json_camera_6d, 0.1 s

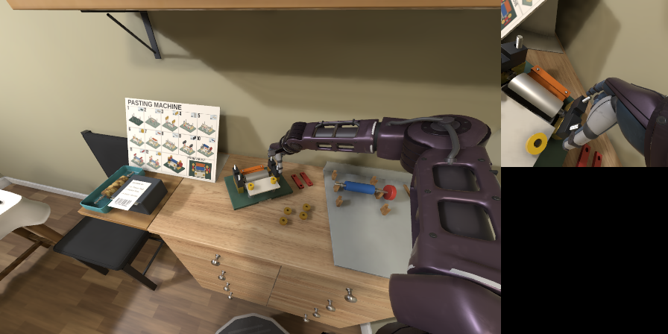R 94 -16 650, 0 74 68, -32 -64 70, 60, tips 12 -10 103, 13 88 104, 5 37 61, -8 34 54, -18 33 49. Base. Camera 526, 0 -73 -68
{"arm": {"position": [0.094, -0.016, 0.650], "rotation": [-0.946, 0.218, -0.240, -0.324, -0.641, 0.696], "gripper": 0.060, "thumb": [0.012, -0.010, 0.103], "index": [0.013, 0.088, 0.104], "middle": [0.005, 0.037, 0.061], "ring": [-0.008, 0.034, 0.054], "little": [-0.018, 0.033, 0.049]}, "base": [0.000, 0.000, 0.000]}

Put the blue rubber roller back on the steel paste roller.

{"arm": {"position": [0.105, -0.037, 0.627], "rotation": [-0.950, 0.209, -0.232, -0.312, -0.643, 0.699], "gripper": 0.060, "thumb": [0.012, -0.010, 0.104], "index": [0.013, 0.088, 0.104], "middle": [0.005, 0.037, 0.061], "ring": [-0.008, 0.034, 0.054], "little": [-0.018, 0.033, 0.049]}, "base": [0.000, 0.000, 0.000]}
